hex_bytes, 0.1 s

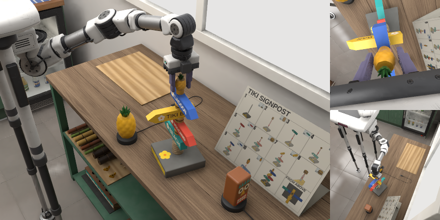R 60 680 1016, 1 100 0, 92 -1 39, 49. Base. Camera 1035, 1 61 79, 100 -1 0

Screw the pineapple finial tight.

8068037FF800800800EB1800800800
